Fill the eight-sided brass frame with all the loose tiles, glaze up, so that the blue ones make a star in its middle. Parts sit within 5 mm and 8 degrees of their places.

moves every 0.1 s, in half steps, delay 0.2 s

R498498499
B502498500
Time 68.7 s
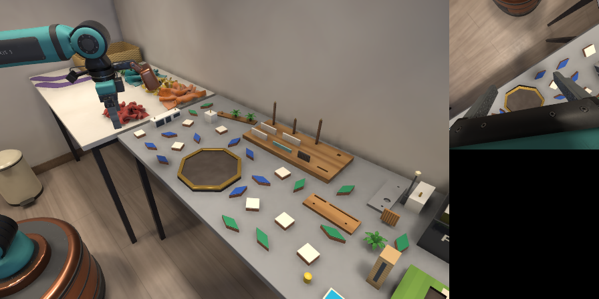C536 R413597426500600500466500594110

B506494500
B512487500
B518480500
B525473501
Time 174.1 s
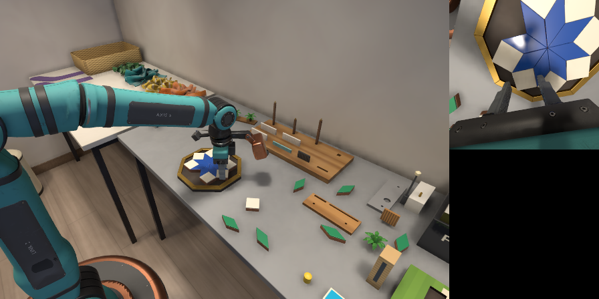C536 R493651420500600500506500600051

R562498411500506500500
R565502410500506500500
R566504410500506500500
R564508413500506498500
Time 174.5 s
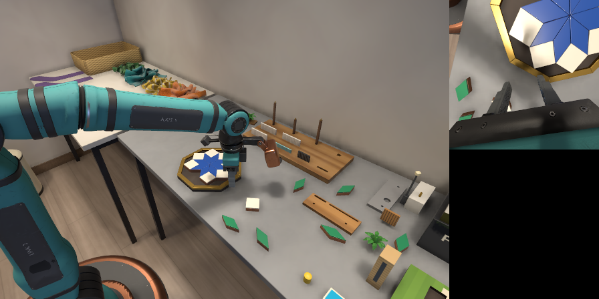C536 R502649407500600500509500600051

R558510419498506498500
R545514434498504498500
R530518454498504500500
R517518474
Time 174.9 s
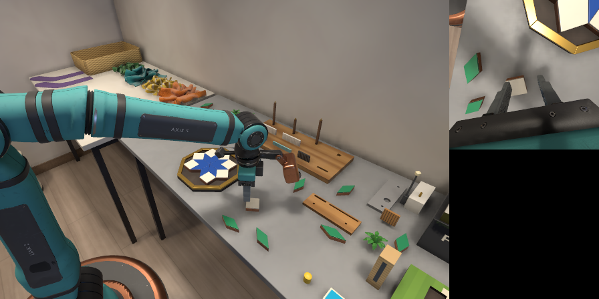C536 R513651392500600501513500599051

hold
hold
R498498500500500498500
hold
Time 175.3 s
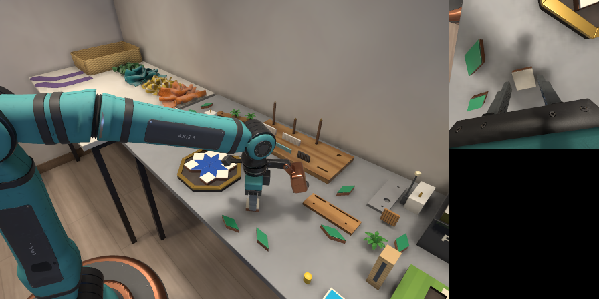C536 R517654388499600500514500599051

hold
R498504500
R496512501
R496512501
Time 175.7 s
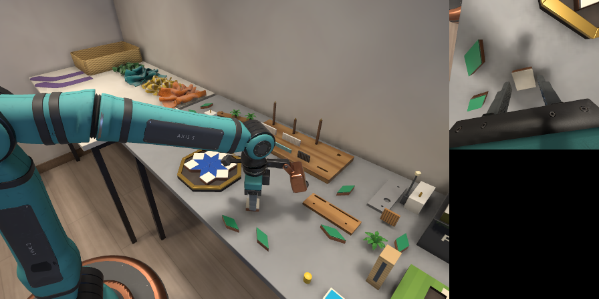C536 R516654388500600500514500599051

R498508500
hold
R498500500500500500486
hold
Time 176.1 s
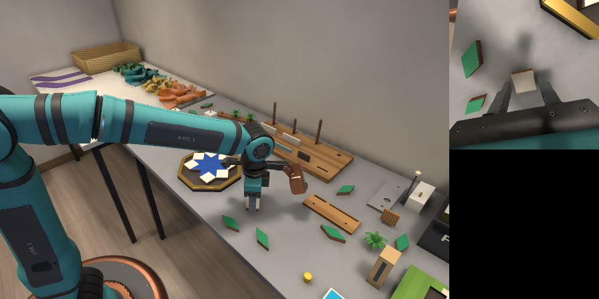C536 R516656388500600500514500599051

hold
hold
R498494500
R492480503500498500496
R481462511
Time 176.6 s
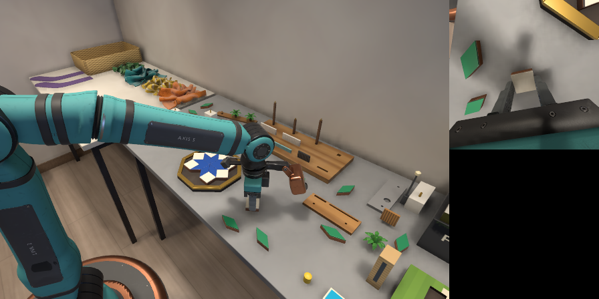C536 R516656388500600500514500599041

R452448531500496500500
R422444551
R400456566500496500500
R390470573500496500500
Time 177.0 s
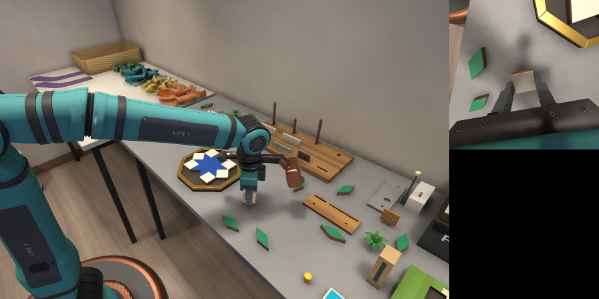C536 R512650391500600500513500599040

R386486575502496502500
R384492576502496502500
R386496575502496502500
R385498574500494500500
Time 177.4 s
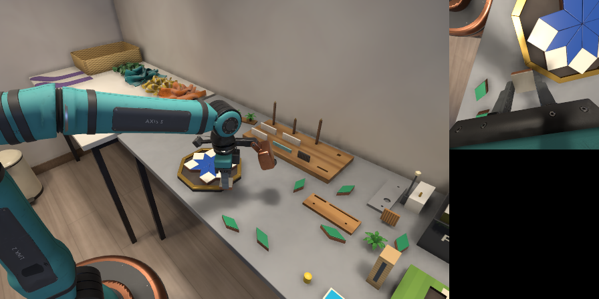C536 R493645403500600500510500599040

R392500571
R401504563500496502500
R428510548502496502500
R452514532
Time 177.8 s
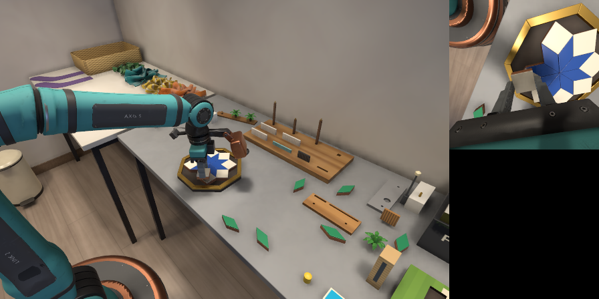C536 R475645416501600499508501600040

R475512516
hold
hold
hold
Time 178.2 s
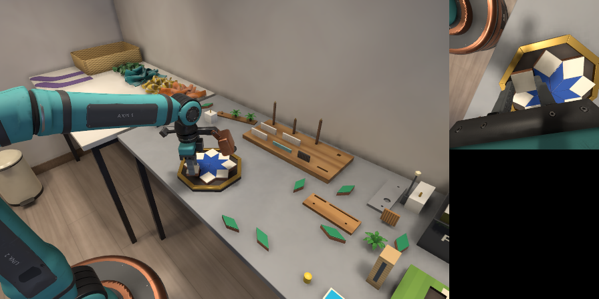C536 R467648422500600500506500600040

R500508500
R502514500
R504518504
R504514504
R502512504
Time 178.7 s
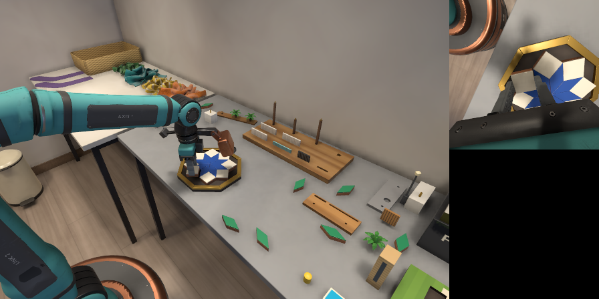C536 R467649422500600500506500600040

R500510500
hold
R498502498
hold
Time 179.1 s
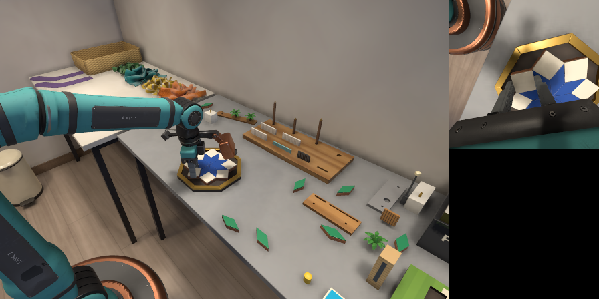C536 R467652423500600500506500600040

hold
R500498500500500500510
R500498500500500500508
hold
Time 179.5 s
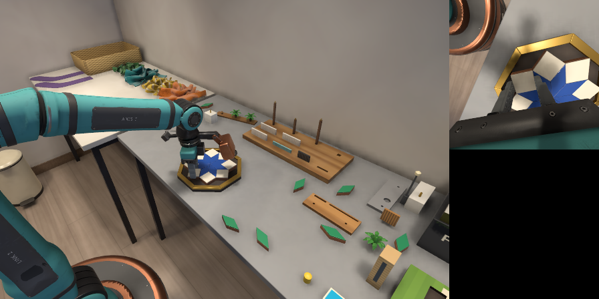C536 R467652422500600500506500600042

R498498498
R498490506500500500490
R497478520500498500500
R499470550
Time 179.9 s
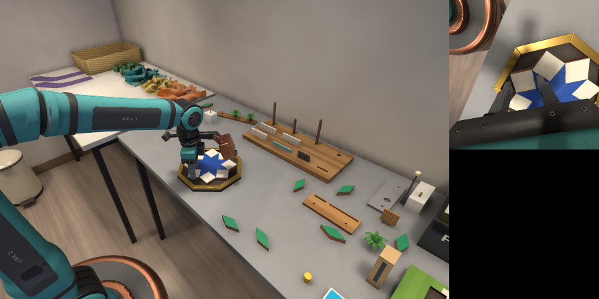C536 R467652423500600500506500600039

R499472586500496500500
R500480616500496500500
R501486632500496500500
R500490636500496500500
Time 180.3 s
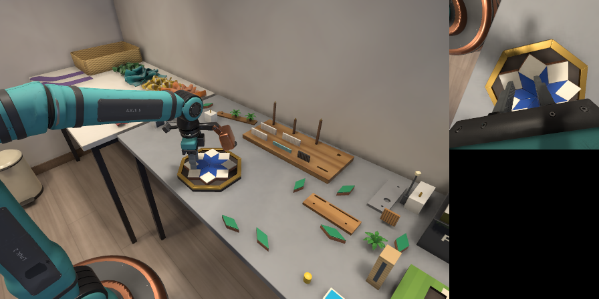C536 R467648432500600500504500600038

R501490636502496500500
R500490634502496500500
R501490634502496500500
R501490634502496500500
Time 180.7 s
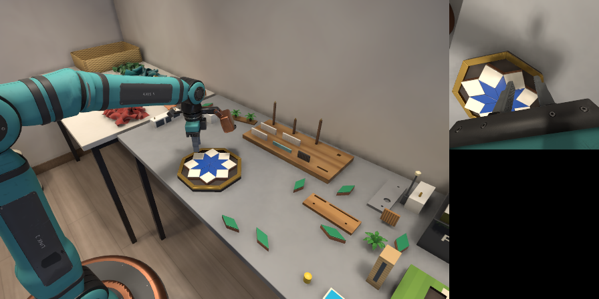C536 R468647456500600499502501600038

R500492634502496500500
R501492634502496500500
R500490634502496502500
R501490634500496502500
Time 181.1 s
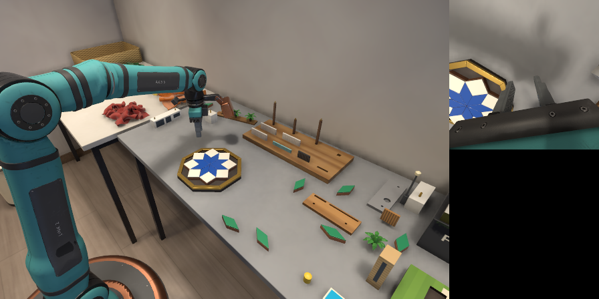C536 R468645479501600500500500600038

R500490634500496500500
R502490634502496500500
R501490634502496500500
R502492632502496500500
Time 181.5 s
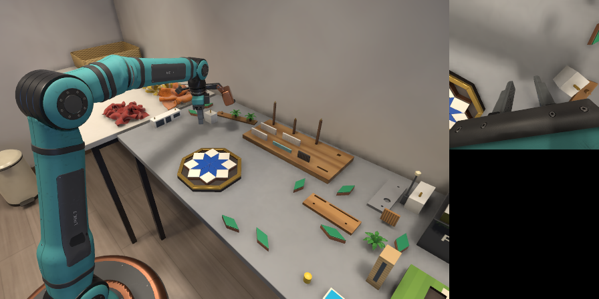C536 R468644503500600499497501600038

R501494632502496500500
R500496634502496500500
R501498634502496500500
R501504634500496500500
